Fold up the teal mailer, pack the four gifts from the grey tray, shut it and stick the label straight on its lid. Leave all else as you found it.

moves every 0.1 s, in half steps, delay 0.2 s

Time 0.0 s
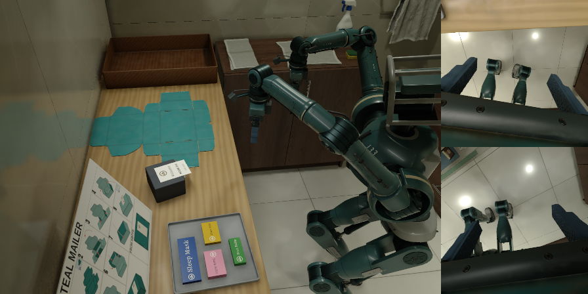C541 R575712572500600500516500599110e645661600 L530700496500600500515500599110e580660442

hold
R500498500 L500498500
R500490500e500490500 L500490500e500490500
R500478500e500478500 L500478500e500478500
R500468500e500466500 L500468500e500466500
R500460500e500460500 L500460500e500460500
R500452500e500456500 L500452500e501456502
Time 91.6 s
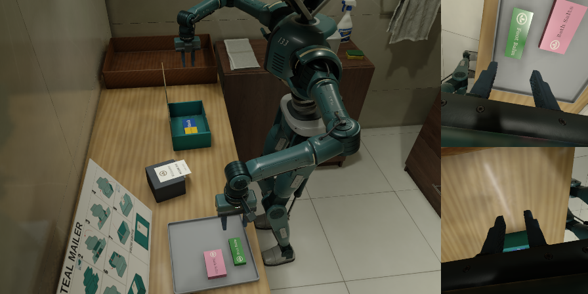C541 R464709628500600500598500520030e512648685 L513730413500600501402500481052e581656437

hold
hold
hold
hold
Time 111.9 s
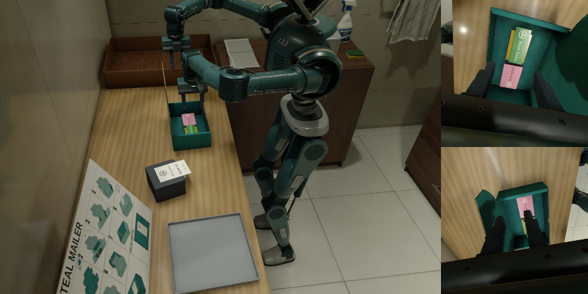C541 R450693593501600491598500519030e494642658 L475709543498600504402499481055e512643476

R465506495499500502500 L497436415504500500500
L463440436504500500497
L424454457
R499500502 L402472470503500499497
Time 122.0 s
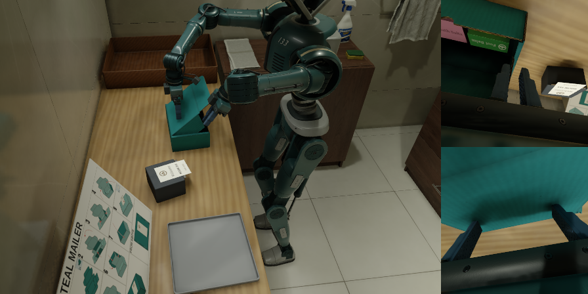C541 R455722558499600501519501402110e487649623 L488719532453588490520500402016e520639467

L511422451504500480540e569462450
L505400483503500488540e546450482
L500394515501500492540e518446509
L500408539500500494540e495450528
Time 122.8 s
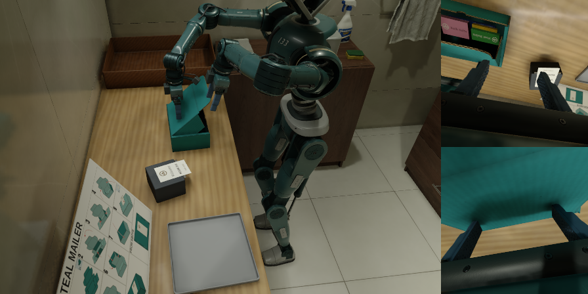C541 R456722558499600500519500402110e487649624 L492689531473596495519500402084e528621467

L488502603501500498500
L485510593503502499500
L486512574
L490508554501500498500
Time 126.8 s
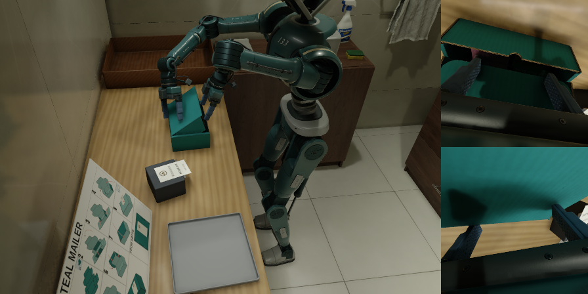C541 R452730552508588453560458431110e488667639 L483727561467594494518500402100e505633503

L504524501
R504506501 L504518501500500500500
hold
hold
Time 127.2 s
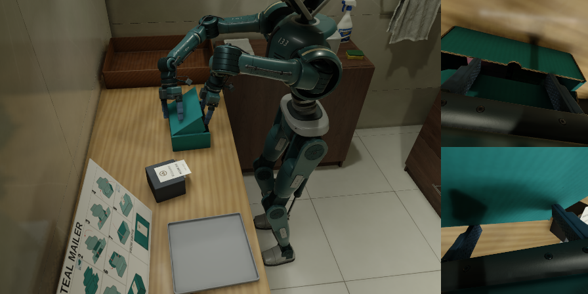C541 R452730552508588453560458431110e488667639 L484732561471596494519500402099e504636503

hold
R504508501506496500500
R506510502507496503500
R507512503511494504500
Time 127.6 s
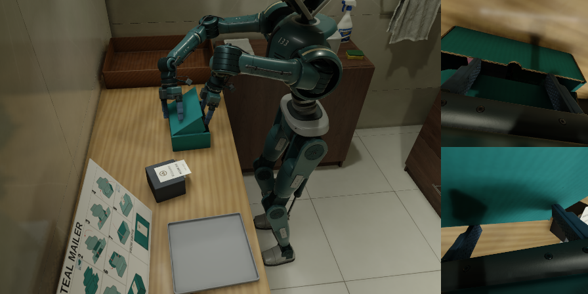C541 R452730552508588453560458431110e488667639 L484732561470595494519500402099e504636503

R509516504513492505500e497484486
R509520504517490505500
R511524504519490505500
R511522504517490505500
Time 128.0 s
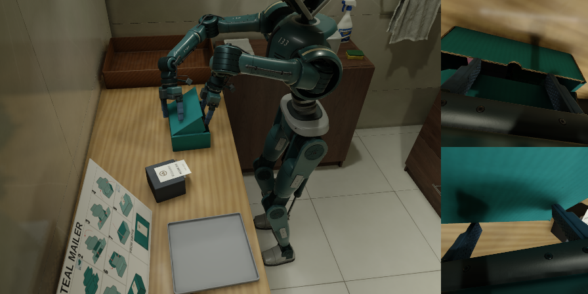C541 R452729552507590457562463431110e488664637 L484732561471595494519500402099e504636503

R507516503 L501512498
R506512502508496501500 L501504498
L503494497500498500494
R505510504506498500500 L516482498
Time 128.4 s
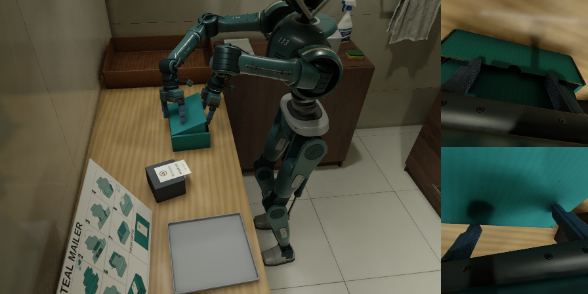C541 R453731553506593464566470431110e487663634 L485732561471596495518500402100e504636503

R505510504506498500500 L533470498499500504494
R505514504512496503500 L545458490502500507500
R505516504517496505500 L547454480509496506494
R505518504524496505500 L535464471527492498500
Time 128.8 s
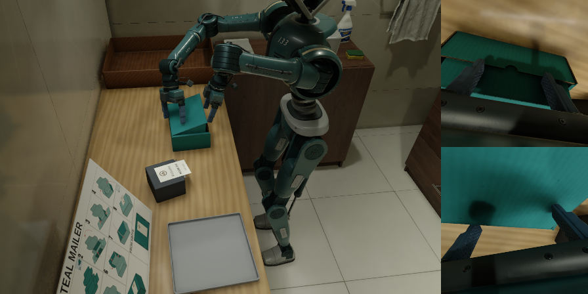C541 R453732553506594466567471431110e487662634 L489729561471595494519500402088e505634502

R502520505528496507500 L519480467547486490494e544508371
R503520503526498506500 L506490464563482486500e565536341
R500518504522500504500 L501494464571482483494e585558332
R500512504517500505500 L499494463574482482500e602566349
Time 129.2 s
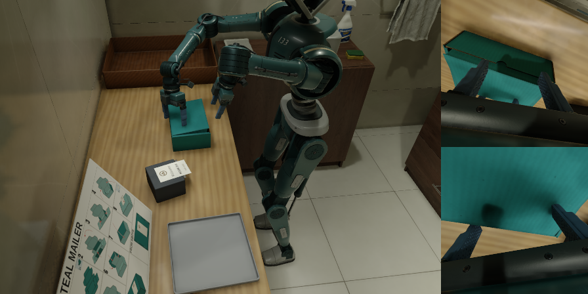C541 R453734553504598479569482430110e487661628 L496722556471595510524518405076e511631486

R501512503514500503500 L499494463572482481494e612576372
R501514503 L496490466569482482500e610578399
L493490469564482484494e602588426
L492490467556482488500e602590443
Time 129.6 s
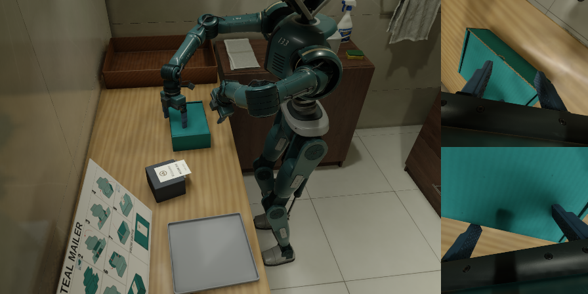C541 R453734553502599489570490429110e487659623 L496720548478582554541557429064e531644455

L492494460553480491494
L487494452547476495500
L477508428529458503494
L468520406509442510500
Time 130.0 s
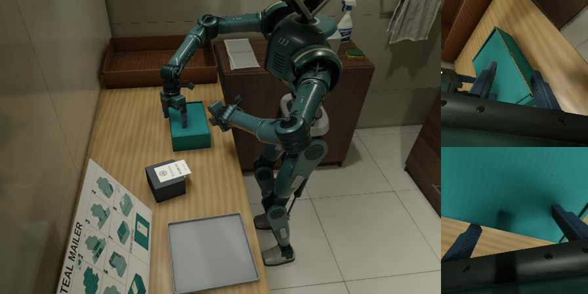C541 R453734553503599489570490429110e487659622 L495718540473552581556577470052e557665441

L464528389496430516494
L463530382491426518500
L462530378489424517494
L465534377490426515500
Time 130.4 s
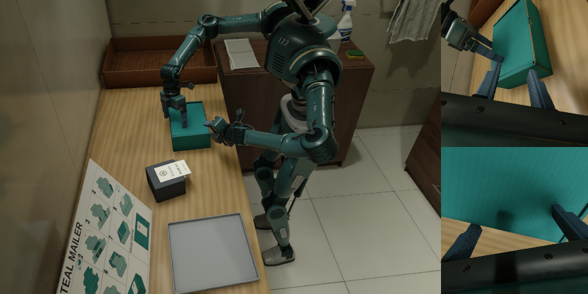C541 R453734553503599489570490429110e487659622 L488722519437543565556583499040e571663438

L461534390490436513500
L459530413493452512500
L458524447495472507500
L466518476
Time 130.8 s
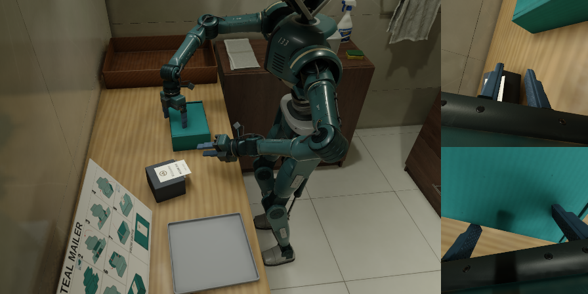C541 R453734553503599489570490429110e487659622 L482727498412539528544588515034e572664438

L480510492
L493504497
hold
hold
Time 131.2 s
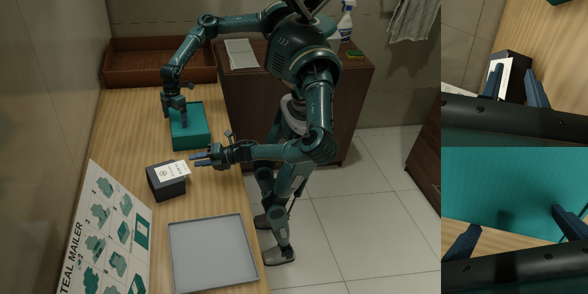C541 R453734553503599489570490429110e487659622 L475731490408537516539590519034e567666439

hold
hold
L497502501
hold
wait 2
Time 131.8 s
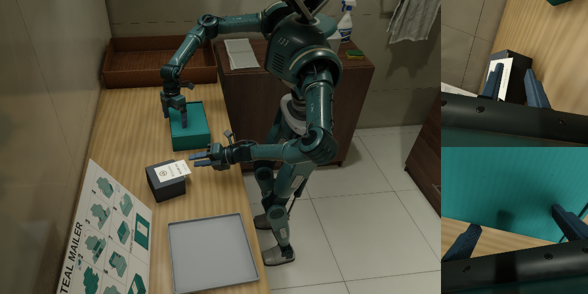C541 R453734553503599489570490429110e487659622 L475731491408537517539590519034e567666439

R499502502 L491500494
R497486503 L483500489
R495464507505494504500 L475500486500502500500
R497450514500486504494 L473500487
R502454533495466507500 L476498490
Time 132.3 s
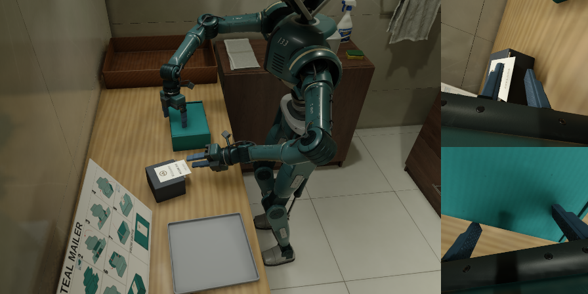C541 R453733554502600491570492429110e487659622 L473732489408537517539590519034e567667439

R507466554493444508494 L481498493500500500493
R510472568490432509500 L491496496
R513474572490428509494 L498494499500500500494
R515474572490428509500 L500494500500500500494
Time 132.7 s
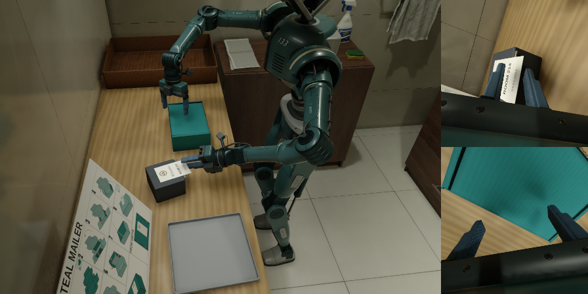C541 R454723564501599486591493459098e487653636 L468731487409537518540590518027e565667439

R515476570490428509494 L500494500500500500494
R513480559491438507500 L500494500500500500494
R510486547493452506494e516494547 L500496500500500500494
R505492526497474503500 L498500499500500500495
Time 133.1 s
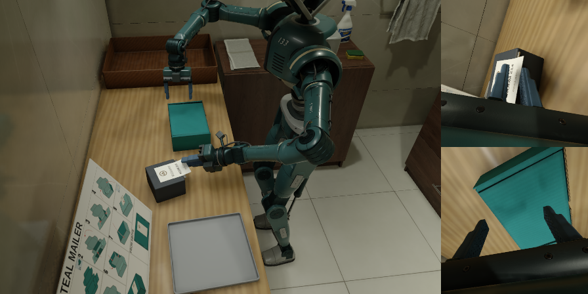C541 R457718578503598480600499507086e491652654 L468730488409537518540590518015e565666439

R501496509500490500494 L498500499500500500496
L500500500
R501502498500500500494 L500500500500500500497
hold
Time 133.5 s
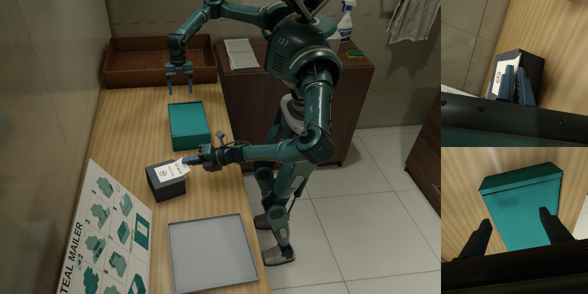C541 R458717581504598479598500519074e492651657 L468729488409537518540590518005e565666439

R500500500500500500494
hold
R498500499500500500494
hold
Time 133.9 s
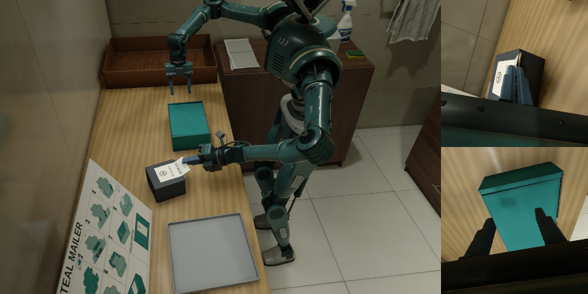C541 R458717581504598479598500519062e492651657 L468729487409537518539590518000e565666439

R500500500500500500494
hold
R500500500500500500494 L500496500
L500490500
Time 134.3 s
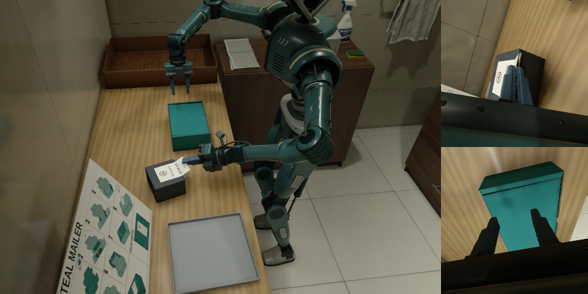C541 R458717581504598479598500520050e492651657 L468729487409536518539590518000e565666439

R500500500500500500494 L496476499
L493464495
R502500501500500500494 L491448494
L489438496
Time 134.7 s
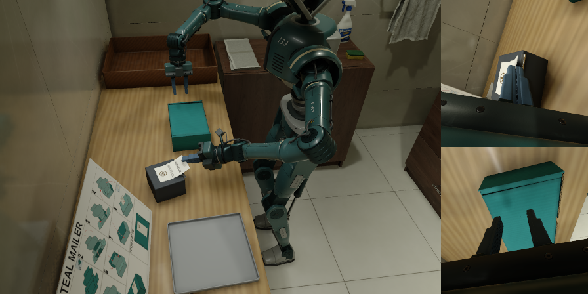C541 R458717581504598479598500519038e492651657 L467725487409537518540590518000e567664438

R500500500500500500494 L490436509
L495444530500502500500
R500502500500500500494 L503462563500506500500
L506480595500510500500
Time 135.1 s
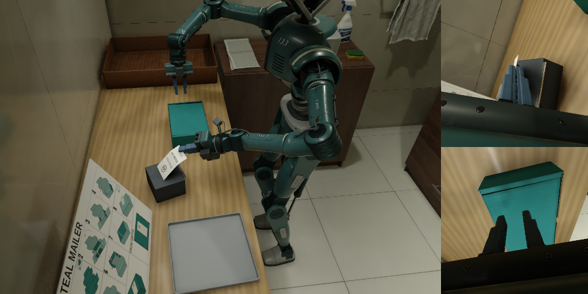C541 R458717581504598479598500520026e492651657 L465713489409537518540590518000e569660438

R500500500500500500494 L509494615500512500500
L508500621500512500500e417510521
R498500499500500500495 L510502622500510500500
L510500622500510500500
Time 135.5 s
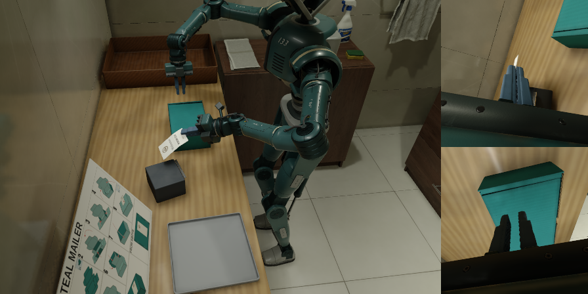C541 R458717581504598479598500520014e492651657 L467710511411537525541590515000e556662441

R500502500500500500497 L512502623500512500500
L510500622500512500500e404522559
L510500622502512501500e405520568
L510500622502512501500e410520576
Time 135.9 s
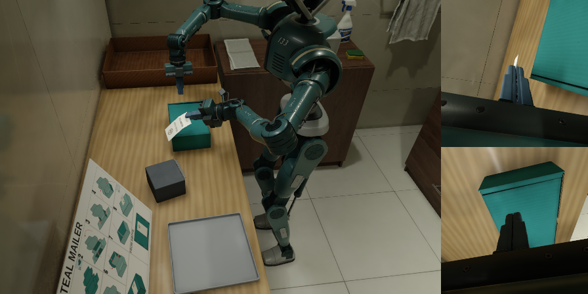C541 R458717581504598479598500520000e492651657 L469710537413537532542590511000e536667451

L508504611500510500500e422522577
L504506598500508500500
L500510571
R500498500 L498508544500502500500
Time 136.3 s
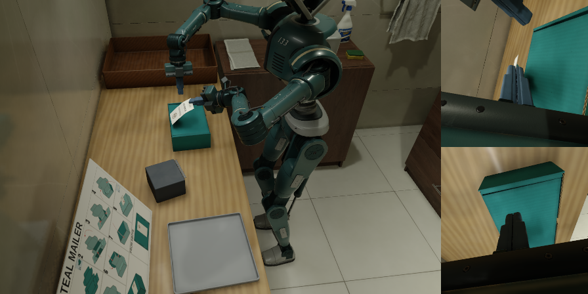C541 R458717581504598479598500520000e492652657 L471711560415537538543590509000e520671467

L498506521
hold
hold
hold
